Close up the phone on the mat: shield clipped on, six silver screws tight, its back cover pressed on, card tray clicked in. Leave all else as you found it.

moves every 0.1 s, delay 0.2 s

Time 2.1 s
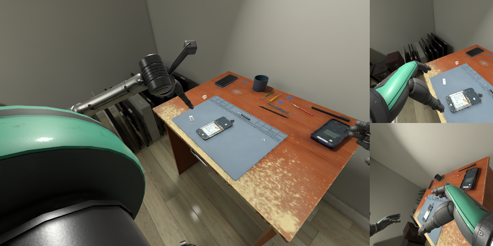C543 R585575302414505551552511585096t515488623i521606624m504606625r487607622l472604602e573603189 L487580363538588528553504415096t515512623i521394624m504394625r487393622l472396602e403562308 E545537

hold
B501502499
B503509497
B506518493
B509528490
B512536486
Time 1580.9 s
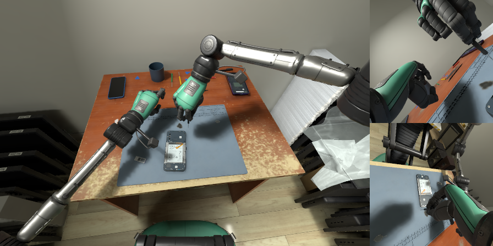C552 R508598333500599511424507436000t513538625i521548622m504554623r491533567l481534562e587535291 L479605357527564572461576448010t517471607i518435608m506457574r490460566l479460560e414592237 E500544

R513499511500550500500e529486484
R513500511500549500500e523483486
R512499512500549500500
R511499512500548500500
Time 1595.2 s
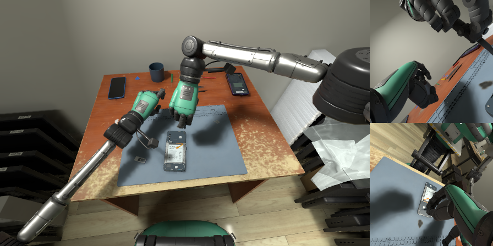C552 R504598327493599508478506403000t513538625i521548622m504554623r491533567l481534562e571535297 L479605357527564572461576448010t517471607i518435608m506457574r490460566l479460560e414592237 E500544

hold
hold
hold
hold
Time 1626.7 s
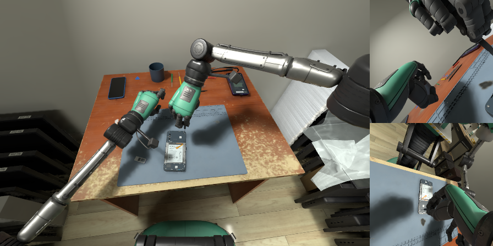C552 R504598327495599510454507412000t513538625i521548622m504554623r491533567l481534562e577536295 L479605357527564572461576448010t517471607i518435608m506457574r490460566l479460560e414592237 E500544

hold
hold
hold
hold
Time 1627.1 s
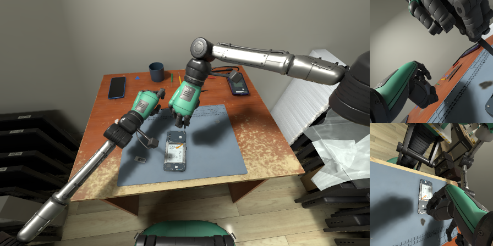C552 R504598327495599510454507411000t513538625i521548622m504554623r491533567l481534562e577535295 L479605356527564572461576448010t517471607i518435608m506457574r490460566l479460560e414592237 E500544

hold
hold
hold
hold
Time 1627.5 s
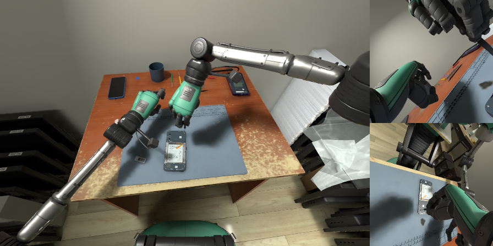C552 R504598327495599510454507411000t513538625i521548622m504554623r491533567l481534562e577535295 L479605357527564572461576448010t517471607i518435608m506457574r490460566l479460560e414592237 E500544

hold
hold
hold
hold
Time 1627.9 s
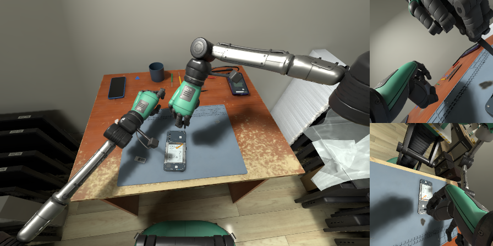C552 R504598327495599510454507411000t513538625i521548622m504554623r491533567l481534562e577535295 L479605356527564572461576448010t517471607i518435608m506457574r490460566l479460560e414592237 E500544

hold
hold
hold
hold
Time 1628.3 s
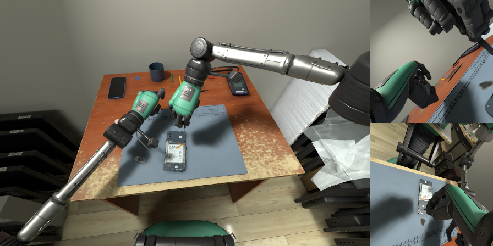C552 R504598327495599510454507411000t513538625i521548622m504554623r491533567l481534562e577535295 L479605356527564572461576448010t517471607i518435608m506457574r490460566l479460560e414592237 E500544

hold
hold
hold
hold
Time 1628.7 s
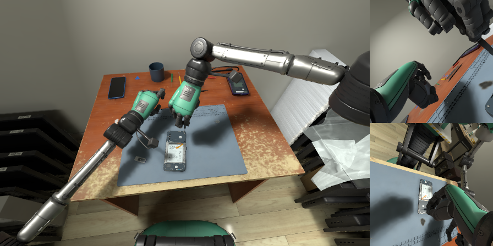C552 R504598327495599510454507411000t513538625i521548622m504554623r491533567l481534562e577535295 L479605356527564572461576448010t517471607i518435608m506457574r490460566l479460560e414592237 E500544

hold
hold
hold
hold
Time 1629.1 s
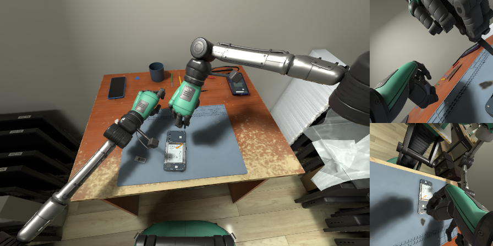C552 R504598327495599510454507411000t513538625i521548622m504554623r491533567l481534562e577535295 L479605356527564572461576448010t517471607i518435608m506457574r490460566l479460560e414592237 E500544

hold
hold
hold
hold
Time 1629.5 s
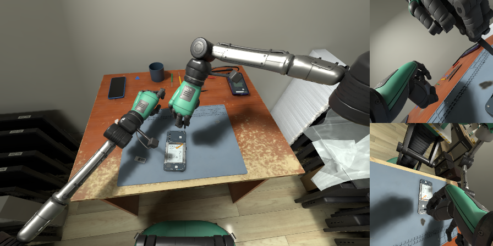C552 R504598327495599510454507411000t513538625i521548622m504554623r491533567l481534562e577535295 L479605356527564572461576448010t517471607i518435608m506457574r490460566l479460560e414592237 E500544

hold
hold
hold
hold
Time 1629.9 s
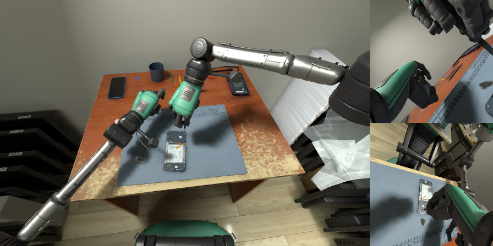C552 R504598327495599510454507411000t513538625i521548622m504554623r491533567l481534562e577535295 L479605356527564572461576448010t517471607i518435608m506457574r490460566l479460560e414592237 E500544

hold
hold
hold
hold
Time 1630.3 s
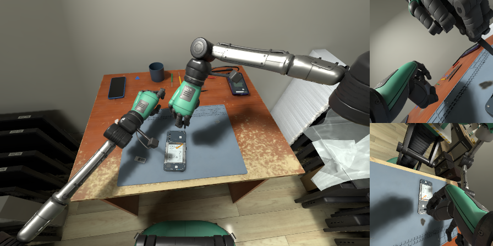C552 R504598327495599510454507411000t513538625i521548622m504554623r491533567l481534562e577535295 L479605356527564572461576448010t517471607i518435608m506457574r490460566l479460560e414592237 E500544

hold
hold
hold
hold
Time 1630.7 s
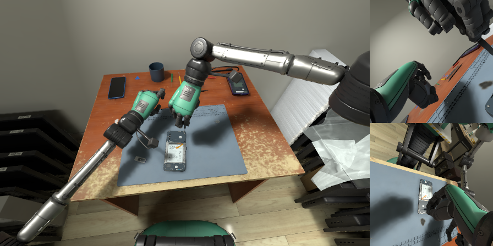C552 R504598327495599510454507411000t513538625i521548622m504554623r491533567l481534562e577535295 L479605356527564572461576448010t517471607i518435608m506457574r490460566l479460560e414592237 E500544

hold
hold
hold
hold
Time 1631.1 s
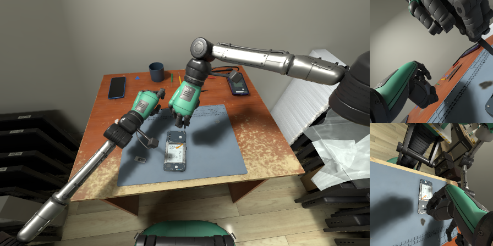C552 R504598327495599510454507411000t513538625i521548622m504554623r491533567l481534562e577535295 L479605356527564572461576448010t517471607i518435608m506457574r490460566l479460560e414592237 E500544

hold
R501500500
hold
hold
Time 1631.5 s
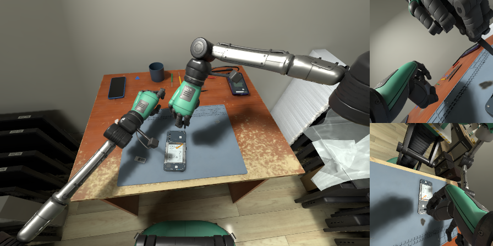C552 R504598327495599510454507411000t513538625i521548622m504554623r491533567l481534562e577535295 L479605356527564572461576448010t517471607i518435608m506457574r490460566l479460560e414592237 E500544

R500500499
hold
hold
R500500500
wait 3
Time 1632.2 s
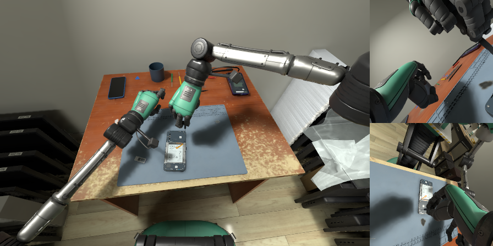C552 R504598327495599510454507411000t513538625i521548622m504554623r491533567l481534562e577535295 L479605356527564572461576448010t517471607i518435608m506457574r490460566l479460560e414592237 E500544

hold
hold
hold
hold
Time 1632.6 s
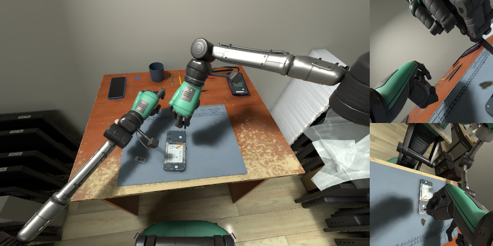C552 R504598327495599510454507411000t513538625i521548622m504554623r491533567l481534562e577535295 L479605356527564572461576448010t517471607i518435608m506457574r490460566l479460560e414592237 E500544

R499499500
hold
hold
R500500500
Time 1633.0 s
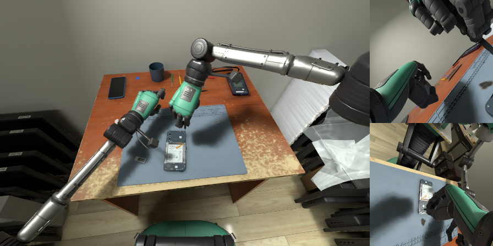C552 R504598327495599510454507411000t513538625i521548622m504554623r491533567l481534562e577535295 L479605356527564572461576448010t517471607i518435608m506457574r490460566l479460560e414592237 E500544

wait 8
R501500499
hold
hold
hold
hold
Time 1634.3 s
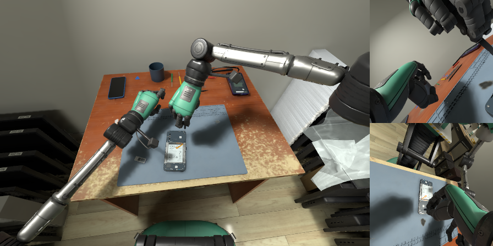C552 R504598327495599510454507411000t513538625i521548622m504554623r491533567l481534562e577535295 L479605356527564572461576448010t517471607i518435608m506457574r490460566l479460560e414592237 E500544

hold
hold
hold
hold
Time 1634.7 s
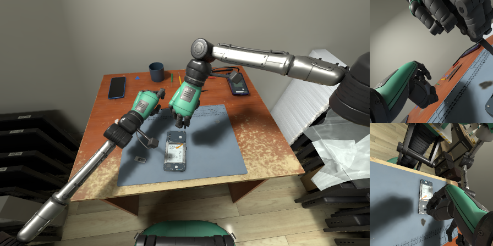C552 R504598327495599510454507411000t513538625i521548622m504554623r491533567l481534562e577535295 L479605356527564572461576448010t517471607i518435608m506457574r490460566l479460560e414592237 E500544

hold
hold
R500499499
hold
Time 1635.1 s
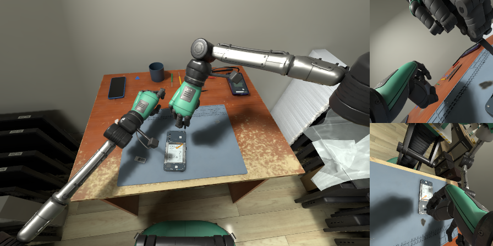C552 R504598327495599510454507411000t513538625i521548622m504554623r491533567l481534562e577535295 L479605356527564572461576448010t517471607i518435608m506457574r490460566l479460560e414592237 E500544

hold
hold
R499499500500503500500
R499499501500504500500
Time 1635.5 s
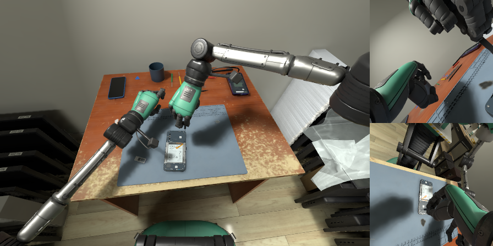C552 R504598326495599510454507412000t513538625i521548622m504554623r491533567l481534562e578535295 L479605357527564572461576448010t517471607i518435608m506457574r490460566l479460560e414592237 E500544

hold
R500500500500501500500
hold
hold
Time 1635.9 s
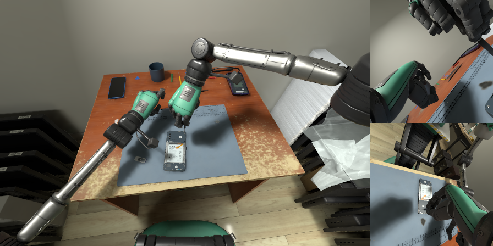C552 R503598327496599510451507413000t513538625i521548622m504554623r491533567l481534562e578535295 L479605357527564572461576448010t517471607i518435608m506457574r490460566l479460560e414592237 E500544

hold
hold
hold
hold
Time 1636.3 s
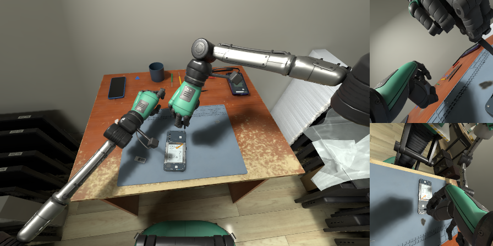C552 R503598327496599510451507413000t513538625i521548622m504554623r491533567l481534562e578535295 L479605356527564572461576448010t517471607i518435608m506457574r490460566l479460560e414592237 E500544

hold
hold
hold
hold
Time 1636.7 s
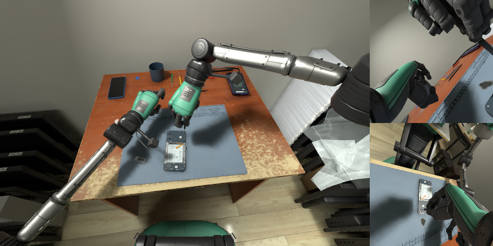C552 R503598327496599510451507413000t513538625i521548622m504554623r491533567l481534562e578535295 L479605356527564572461576448010t517471607i518435608m506457574r490460566l479460560e414592237 E500544

hold
hold
hold
hold
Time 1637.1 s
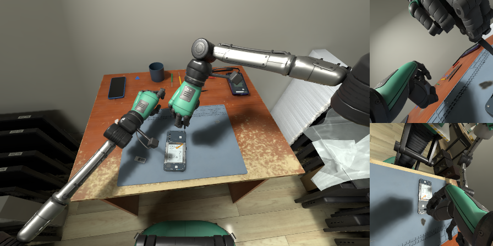C552 R503598327496599510451507413000t513538625i521548622m504554623r491533567l481534562e578535295 L479605356527564572461576448010t517471607i518435608m506457574r490460566l479460560e414592237 E500544

hold
hold
hold
hold
